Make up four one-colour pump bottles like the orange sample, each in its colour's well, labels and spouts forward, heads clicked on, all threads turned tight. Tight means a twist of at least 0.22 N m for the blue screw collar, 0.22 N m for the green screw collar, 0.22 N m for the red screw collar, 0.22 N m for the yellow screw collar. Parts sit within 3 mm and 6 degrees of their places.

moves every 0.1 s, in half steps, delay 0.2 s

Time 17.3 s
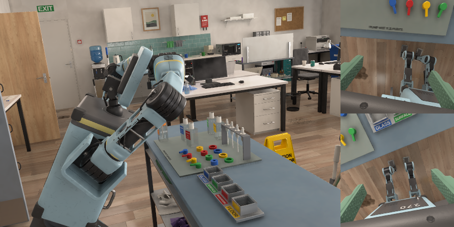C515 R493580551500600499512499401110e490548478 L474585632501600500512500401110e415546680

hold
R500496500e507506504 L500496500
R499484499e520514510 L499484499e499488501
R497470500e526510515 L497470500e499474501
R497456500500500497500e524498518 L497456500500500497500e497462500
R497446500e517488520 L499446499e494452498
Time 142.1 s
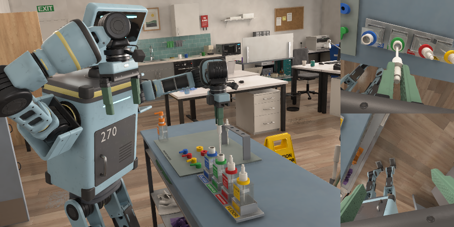C515 R462546454499600500451499413110e396523427 L539590545500600501527500404011e531553619

L503512503
L503532503
L501560501
L501582499
L500592500
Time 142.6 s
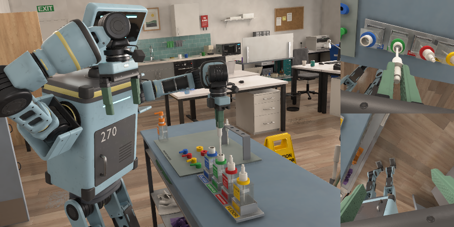C515 R462546454499600500451499413110e396523427 L540595545500600501527501404011e531554620

L499588501
L500566500
L500544500e500514503
L500534500e500508503
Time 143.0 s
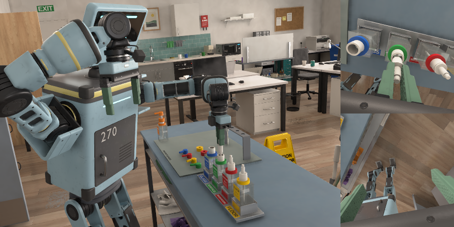C515 R462546454499600500451499413110e396523427 L540615545500600501527501404011e532565621

L500532500
L500526500
L500518500
L500510500
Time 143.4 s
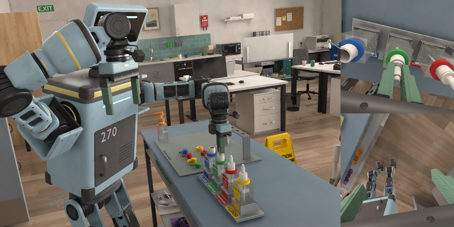C515 R462546454499600500451499413110e396523427 L540621545500600501527501404011e532566621

L499504501
hold
hold
hold
hold
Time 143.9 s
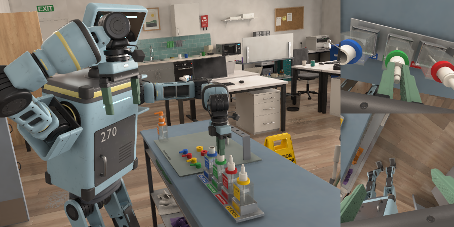C515 R462546454499600500451499413110e396523427 L540623545501600500527500404011e531567621

L500500500500500500500
hold
hold
hold
L500500500500500500517
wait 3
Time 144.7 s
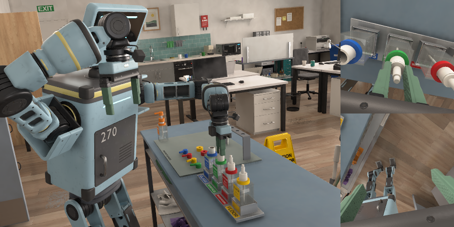C515 R462546454499600500451499413110e396523427 L540623545500600500527500404028e532567621

L500496500
L500484500
L502466507
L504448520
L508446539
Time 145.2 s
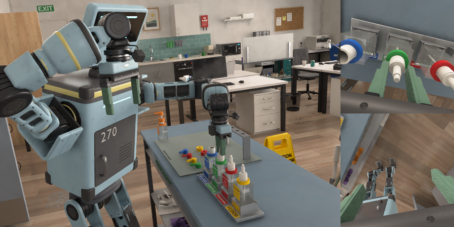C515 R462546454499600500451499413110e396523427 L540621545500600500527500404028e532567621

L516464570
L523482595
L525494605
L525500605
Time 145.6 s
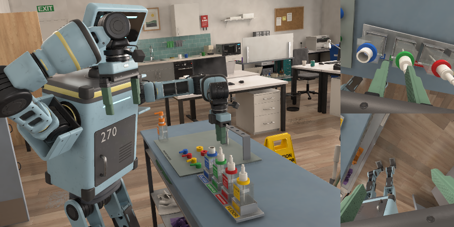C515 R461546453499600500451499413110e396523427 L542611554501600500527500404028e530563630

L523502603
L523504603
L523504603
L525504605
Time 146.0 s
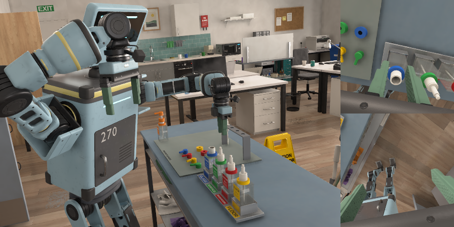C515 R462546454499600500451499413110e396523427 L548611580501600500527500404028e520564654

L525504602
L523504603
L525504605
L526504603
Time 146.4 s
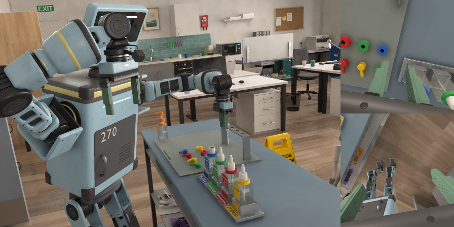C515 R462546454499600500451499413110e396523427 L553612600501600500527500404028e512564664

L525504602
L525504602
L525504605500498500500
L523506603
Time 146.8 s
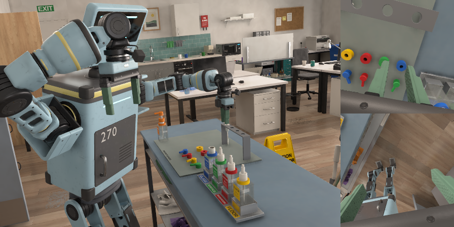C515 R462546454499600500451499413110e396523427 L558612622500600500527500404028e501564674

L523506603
L523506601
L523508592
L519510575
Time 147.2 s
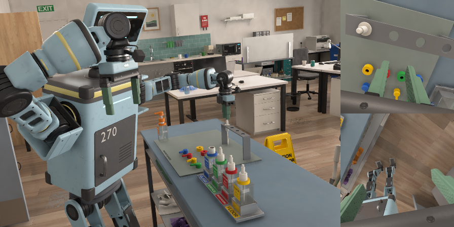C515 R462546454499600500451499413110e396523427 L564614645500600500528500404028e494564679

L513510552
L506508529
L502504513
hold
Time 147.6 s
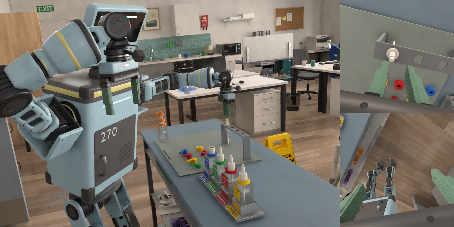C515 R462546454499600500451499413110e396523427 L567616662500600500528500404028e493563680

hold
hold
hold
L500512500
L497524500
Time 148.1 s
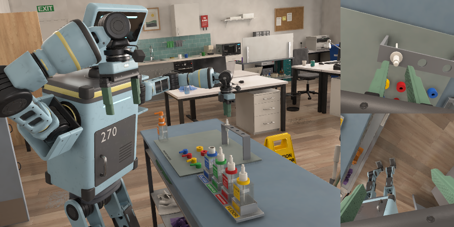C515 R462546454499600500451499413110e396523427 L568616664500600500528500404028e492563681

L497540500
L499552501499500501500
L499546501
L500530500
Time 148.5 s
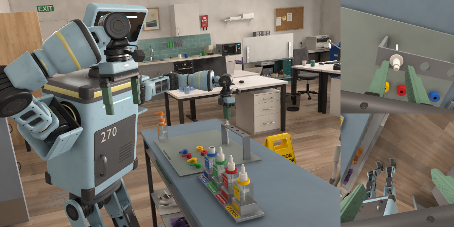C515 R462546454499600500451499413110e396523427 L567623664500600500528500404028e492564681

L500516500
hold
hold
hold
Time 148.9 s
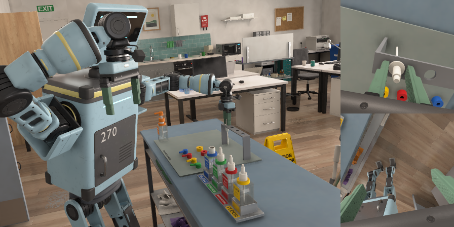C515 R462546454499600500451499413110e396523427 L567629664500600500528500404028e493564680

hold
L500500500500500500472
hold
hold
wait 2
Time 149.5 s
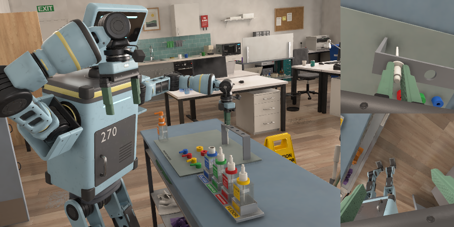C515 R462546454499600500451499413110e396523427 L567628664500600500528500404012e493564680

hold
L500492500
L500480500
L500458500
L500432500
L501408499
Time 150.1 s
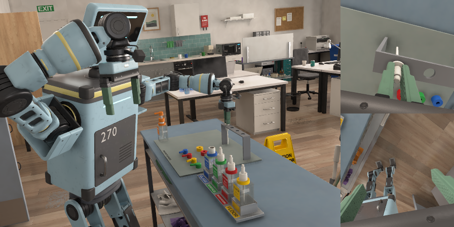C515 R462546454499600500451499413110e396523427 L568626664500600500528500404011e493564680

L501396499
L498398490
L491408474
L481432446
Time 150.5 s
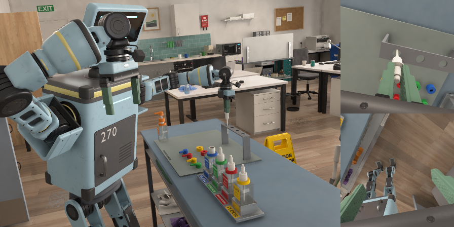C515 R461546454499600500451499413110e396523427 L567608664500600499528499404011e493563680

L472460417
L467480401
L464488396
L464494396
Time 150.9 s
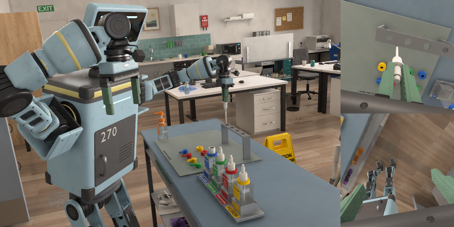C515 R462546454499600500451499413110e396523427 L564593653500600500528500404011e495562679

L464496396
L464496396
L462496395e536496471
L462496395e539492465
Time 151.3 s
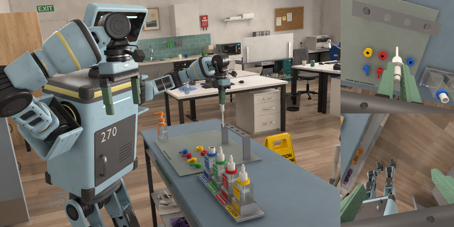C515 R462546454499600500451499413110e396523427 L556591630500600500528500404011e499562676

L464494396
L464496396
L464498396
L464496396
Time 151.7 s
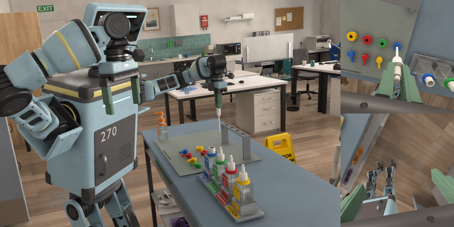C515 R461546454500600500451499413110e396522427 L548589607500600500528500404011e508561668

L462496397e550492432
L464498402e543482434
L469500408e537478431
L474500427e526482443
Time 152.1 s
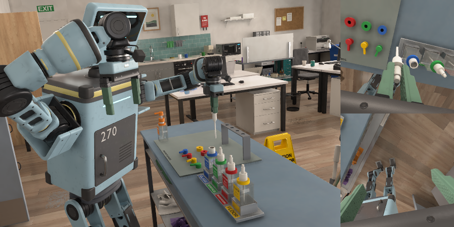C515 R462546454499600500451499413110e396523427 L540589584500600500528500404012e519561654

L483508453
L491508476
L498504493
hold
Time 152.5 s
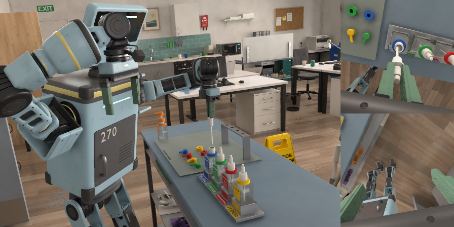C515 R462546454499600500451499413110e396523427 L534589568500600500528500404012e526558642

L500500500
hold
hold
L500514500
L500534500
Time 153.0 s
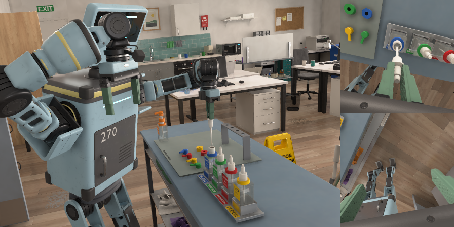C515 R462546454499600500451499413110e396523427 L533590567499600499528499404012e526558641

L500560500
L500582500
L500592500
L500590500
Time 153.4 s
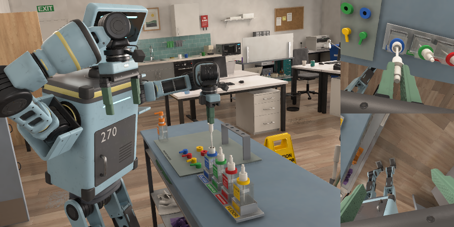C515 R462546454499600500451499413110e396523427 L533597567499600499528500404012e526561642

L499568501
L499546501e498510506
L500534500
L500532500
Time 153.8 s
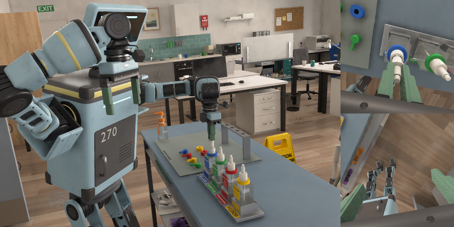C515 R462546454499600500451499413110e396523427 L534616567499600500528500404012e525569644

L500526500
L500518500
L500508500
hold
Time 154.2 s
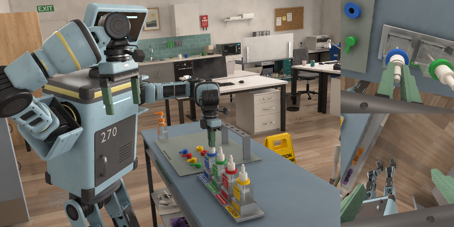C515 R462546454499600500451499413110e396523427 L534623567500600499528500404012e525570644

hold
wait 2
L500500500
hold
hold
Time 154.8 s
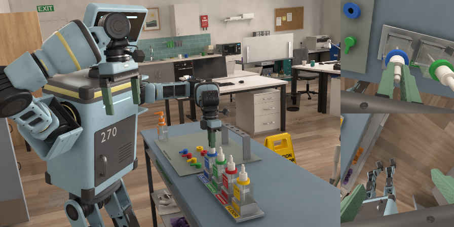C515 R461546454499600500451499413110e396523427 L534623567500600499528499404012e525570644

hold
L500500500500500500540
hold
hold
hold
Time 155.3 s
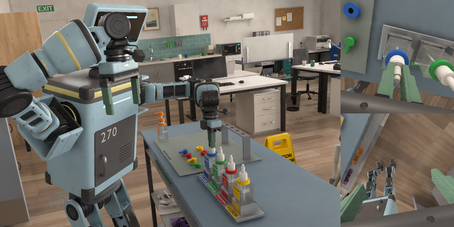C515 R461546454499600500451499413110e396523427 L534623567500600499528499404012e525570644

hold
hold
hold
L500490500
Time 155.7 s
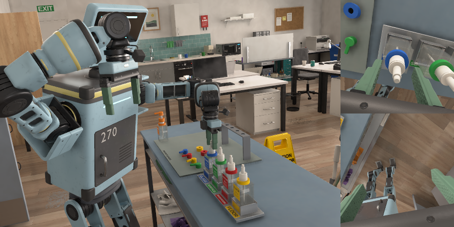C515 R462546454499600500451499413110e396523427 L534623567500600499528499404052e525570644

L500476500
L502452507
L504436520
L508458552
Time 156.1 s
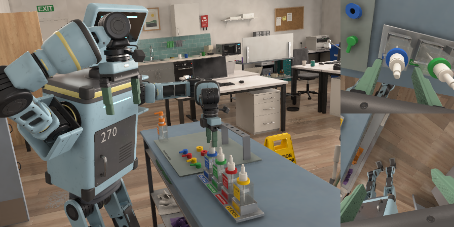C515 R462546454499600500451499413110e396523427 L534619567500600499528499404052e525570644

L511498584
L513526600
L512540601
L510546597
